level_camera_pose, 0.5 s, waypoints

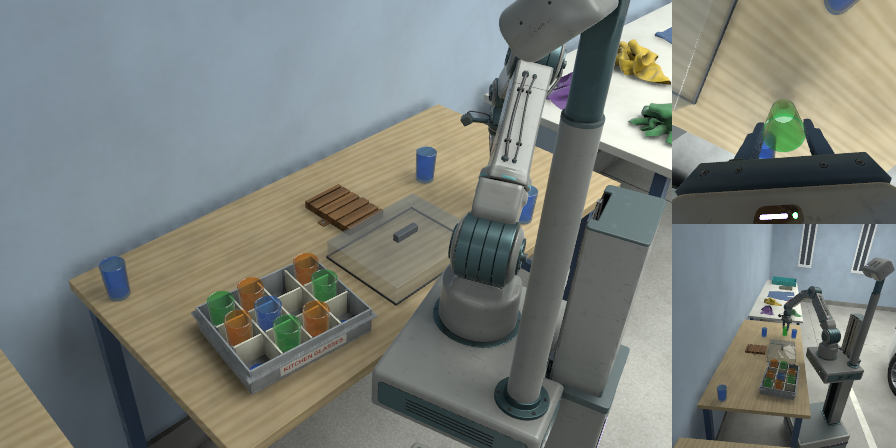R 397 976 1546, 0 100 0, 15 0 99, 55. Base. Camera 1076, -1 59 81, 100 1 0
R599744636500600500515500599055 B500500500

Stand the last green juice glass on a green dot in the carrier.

R586719629500600500515500599047
